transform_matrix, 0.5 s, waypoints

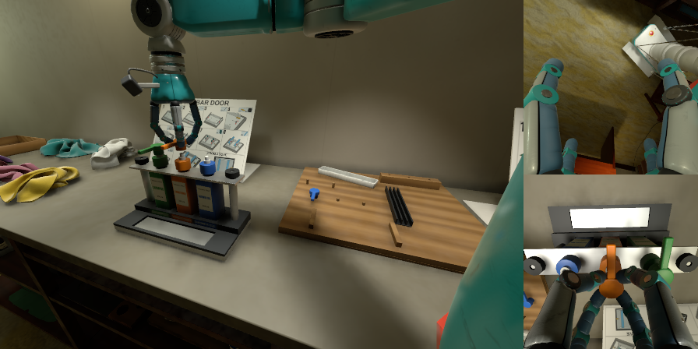R 569 -254 1005, 0 0 -100, 93 -36 0, 21, tips 0 -16 123, 17 0 123, 0 18 122, -17 0 123. L 347 300 1218, 0 0 -100, 0 -100 0, 126, tips 0 73 123, 73 0 123, 0 -73 123, -73 0 123. Base. Head -46 23. Camera 141 -66 1110, 64 -66 -39, -72 -70 0
right matrix: 0.365 0.931 0.002 0.569 0.931 -0.365 0.001 -0.254 0.002 0.002 -1.000 1.005; gripper: 0.021; thumb: 0.000 -0.016 0.123; index: 0.017 0.000 0.123; middle: 0.000 0.018 0.122; ring: -0.017 0.000 0.123
left matrix: 1.000 -0.001 -0.003 0.347 -0.001 -1.000 -0.001 0.300 -0.003 0.001 -1.000 1.218; gripper: 0.126; thumb: 0.000 0.073 0.123; index: 0.073 0.000 0.123; middle: 0.000 -0.073 0.123; ring: -0.073 0.000 0.123
base: 0.000 0.000 0.000
head: -0.797 0.404

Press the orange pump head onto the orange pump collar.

right matrix: 0.366 0.931 0.002 0.568 0.931 -0.366 0.001 -0.252 0.002 0.002 -1.000 0.994; gripper: 0.006; thumb: 0.000 0.004 0.111; index: -0.010 -0.001 0.104; middle: 0.000 -0.009 0.105; ring: 0.011 -0.001 0.105
head: -0.794 0.403
